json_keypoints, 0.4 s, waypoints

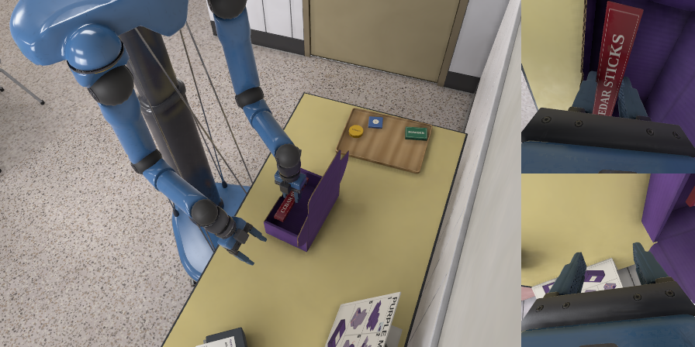R 474 -183 898, 52 25 -82, -20 96 17, 72. L 415 63 851, 1 0 -100, 98 21 1, 35. Base. Camera 1017 -550 2189, -45 37 -81, 74 67 -11
{"right": {"points": [412.2, -213.5, 996.0, 483.5, -227.4, 889.9, 464.7, -138.4, 905.8]}, "left": {"points": [414.6, 62.6, 970.6, 442.3, 68.5, 850.7, 388.4, 57.0, 850.4]}, "base": [0.0, 0.0, 0.000]}

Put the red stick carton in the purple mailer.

{"right": {"points": [412.4, -213.3, 996.0, 483.6, -227.2, 889.9, 464.9, -138.2, 905.8]}, "left": {"points": [416.8, 64.8, 913.3, 443.3, 69.6, 793.5, 392.1, 58.7, 793.2]}}
